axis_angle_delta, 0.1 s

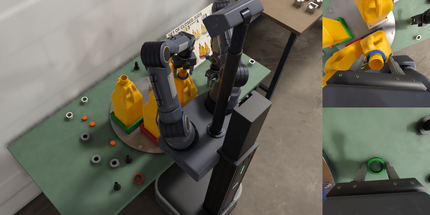R 291 -393 0, 0 0 -100, -17 -99 0, 54. L 271 -79 344, 0 1 -100, -49 -87 0, 71. Base. Camera -463 775 1620, 42 -40 -81, -69 -72 0

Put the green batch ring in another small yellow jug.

right position: 0.0 0.1 2.4; rotation: 0.98 0.18 0.09 0.1; gripper: 4.4
left position: 0.1 0.1 2.4; rotation: 0.01 0.21 0.98 3.6; gripper: 7.6
base: 0.0 0.0 0.0
